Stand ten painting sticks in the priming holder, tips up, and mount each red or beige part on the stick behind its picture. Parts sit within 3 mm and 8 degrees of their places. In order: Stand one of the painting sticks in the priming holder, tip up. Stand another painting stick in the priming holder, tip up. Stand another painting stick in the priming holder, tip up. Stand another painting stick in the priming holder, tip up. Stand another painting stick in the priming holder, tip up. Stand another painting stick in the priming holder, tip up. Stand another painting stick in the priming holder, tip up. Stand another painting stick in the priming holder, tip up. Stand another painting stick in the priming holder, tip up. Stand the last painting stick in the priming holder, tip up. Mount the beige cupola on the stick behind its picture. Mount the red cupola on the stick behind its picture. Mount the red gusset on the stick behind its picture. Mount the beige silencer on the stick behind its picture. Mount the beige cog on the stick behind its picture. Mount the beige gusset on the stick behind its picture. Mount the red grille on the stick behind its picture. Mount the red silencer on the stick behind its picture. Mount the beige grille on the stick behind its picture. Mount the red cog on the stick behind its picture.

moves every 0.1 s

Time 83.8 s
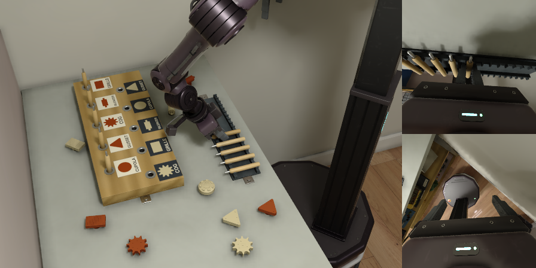C544 R555703608500600500547500588110e645662601 L515744500554582519467500594012e507623459

hold
hold
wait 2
L501489501
L499479502500500502500
L490476505498501507500
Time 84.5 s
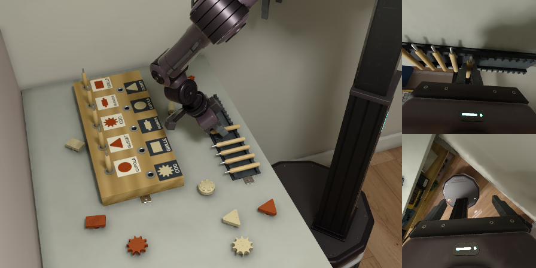C544 R555703608500600500547500588110e645662601 L514738501552584518467500594011e508620457

L482478510496502511500
L475481515495502515500
L471486517495503517500
L468489518495503518500e493492504
L468490518494503518500e493497506
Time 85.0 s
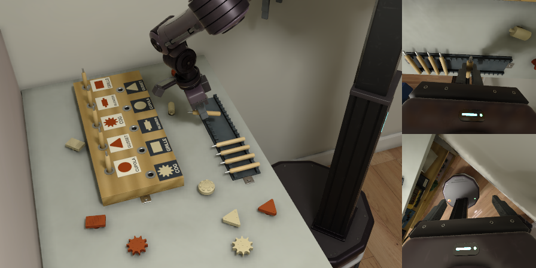C544 R555703608500600500547500588110e644662601 L498730509525596508472500596011e507614454

L468491519495502518500e493501508
L469492518495502518500
L467492518495503519500
L467493519495503519500
L466493520496503519500
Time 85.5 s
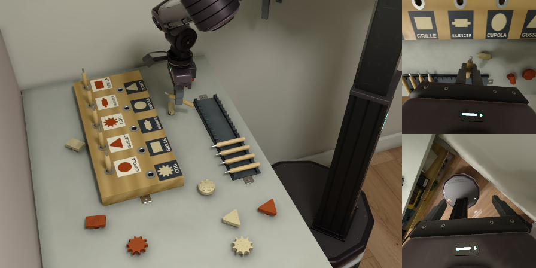C544 R555703608500600500547500588110e645662601 L480726519491600498477500597011e503615459

L467493520496503519500
L467493519496502519500
L467494519496502519500e490506518
L467494519496503519500
L467494519497503519500
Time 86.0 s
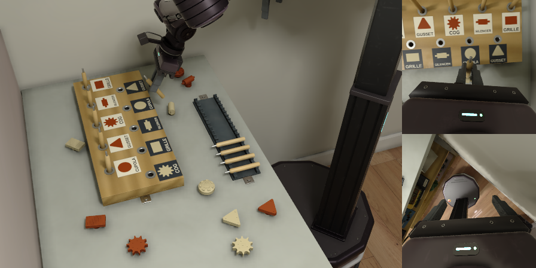C544 R555703608500600500547500588110e645662602 L460723530456590492482500598012e499619468

L468494520497503519500
L468495520497503519500
L468496520497503519500e490503524
L468496520498503519500e489501528
L469497519498503518500e489501530
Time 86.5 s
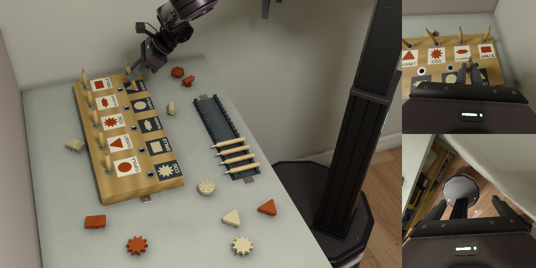C544 R555703608500600500547500588110e645662602 L442721541428568491487500599012e494622480

L473499517498503516500e491503532
L479502514499502511500e495504527
L486504511500501506500e498505521
L494506505
L499506501500500501500
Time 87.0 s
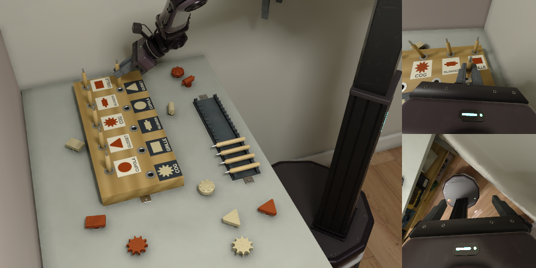C544 R555703608500600500547500588110e645662602 L433723546418557491489499599012e492624492

hold
hold
hold
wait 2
L501503500
L501507500
